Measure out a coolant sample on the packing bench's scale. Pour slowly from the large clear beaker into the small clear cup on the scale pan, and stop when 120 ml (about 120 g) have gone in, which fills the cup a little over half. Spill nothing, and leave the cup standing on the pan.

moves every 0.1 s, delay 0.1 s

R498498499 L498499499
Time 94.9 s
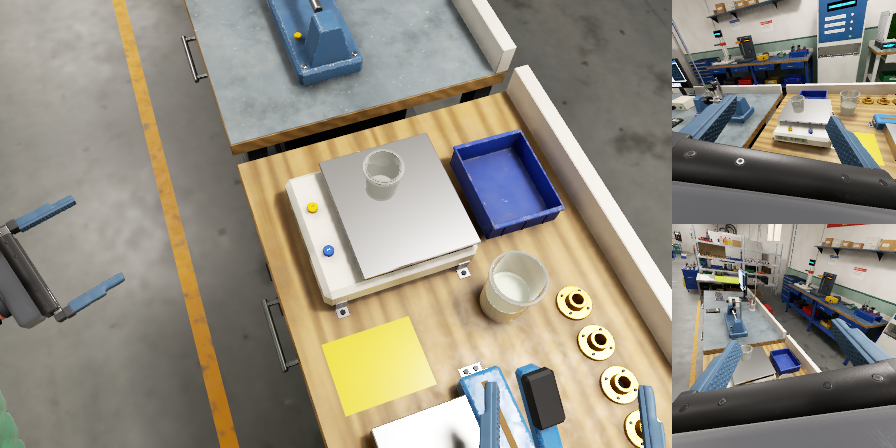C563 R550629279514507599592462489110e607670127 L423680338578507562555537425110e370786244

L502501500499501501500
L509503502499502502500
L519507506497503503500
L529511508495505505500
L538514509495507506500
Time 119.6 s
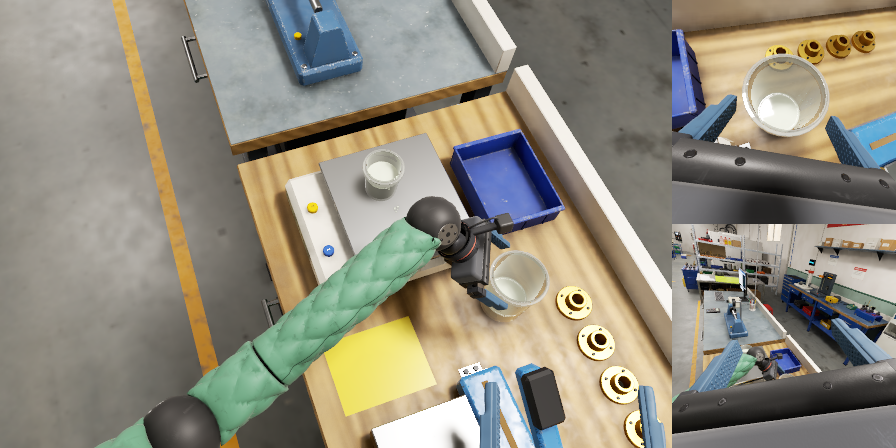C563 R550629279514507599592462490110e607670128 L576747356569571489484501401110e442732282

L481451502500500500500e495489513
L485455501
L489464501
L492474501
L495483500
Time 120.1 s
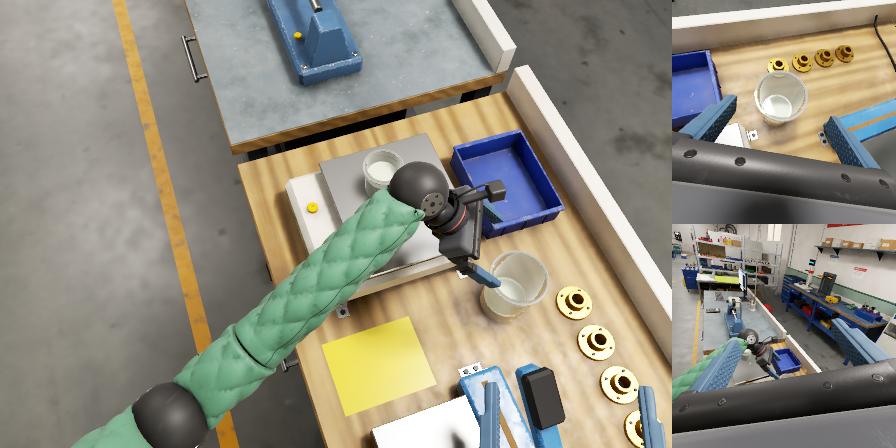C563 R550629279514507599592462489110e607669128 L569728357569571489484501401110e439730286

L497491499
L498495499
hold
hold
hold
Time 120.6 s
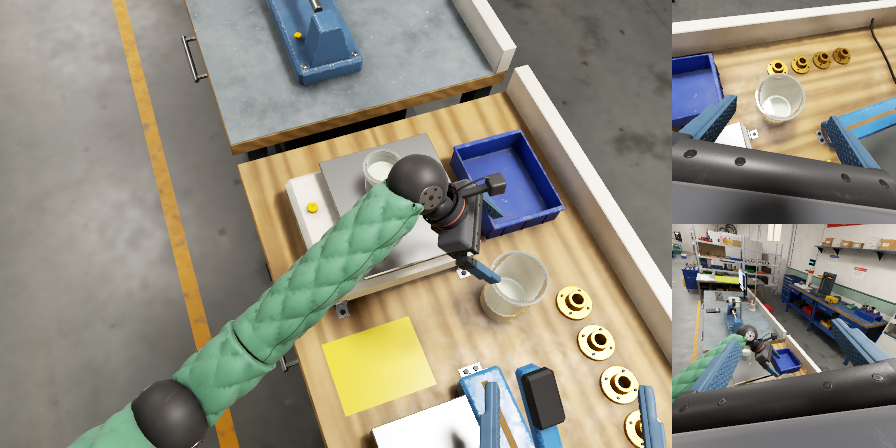C563 R550629279514507599592462489110e607669128 L569725357569571489484501401110e439729287

hold
hold
L499498499
hold
L499498499
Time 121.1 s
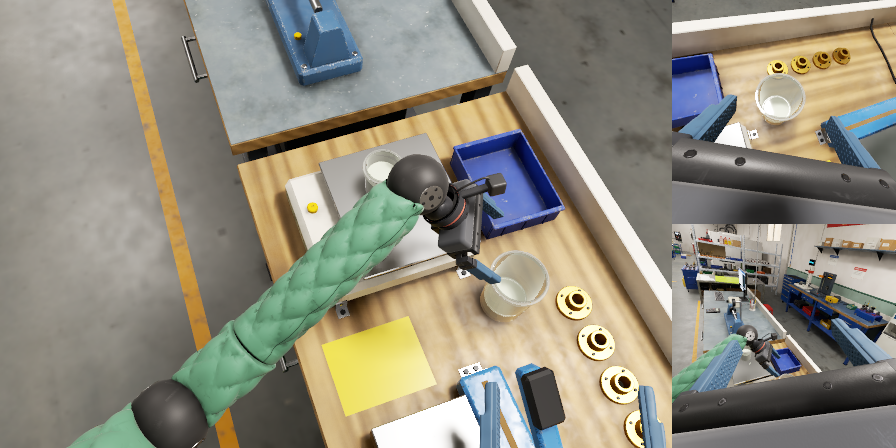C563 R550629279514507599592462489110e607669128 L569725357569571489484501401110e439729287

hold
hold
hold
hold
hold
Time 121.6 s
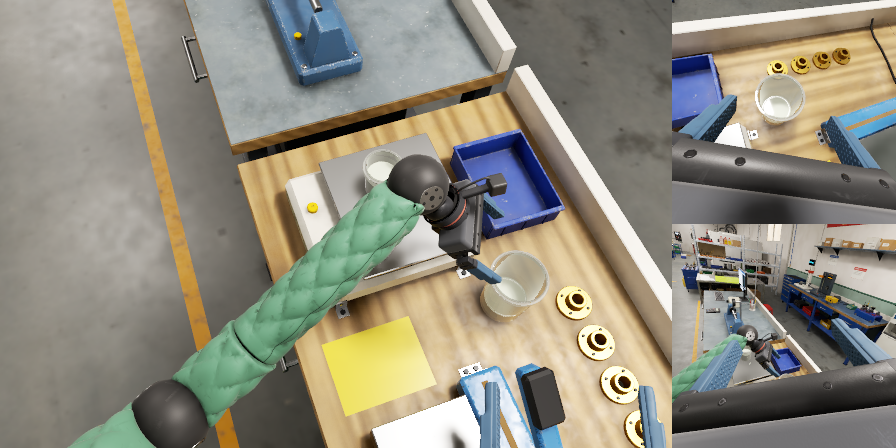C563 R550629279514507599592462489110e607669128 L569725357569571489484501401110e439729287

hold
hold
hold
hold
hold
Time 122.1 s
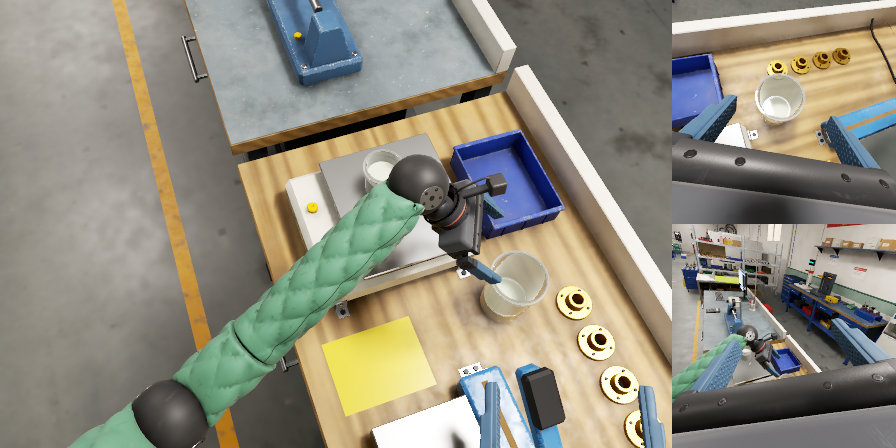C563 R550629279514507599592462489110e607669128 L569725357569571489484501401110e439729287

hold
hold
hold
hold
hold
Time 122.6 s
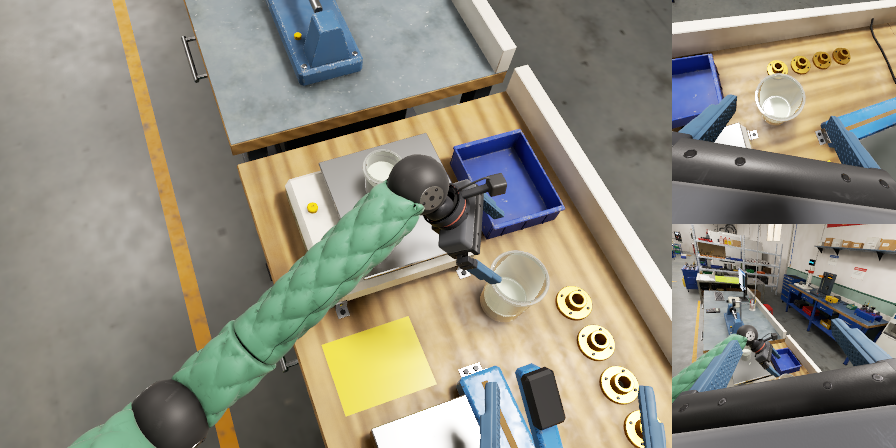C563 R550629279514507599592462489110e607669128 L569725357569571489484501401110e439729287

done
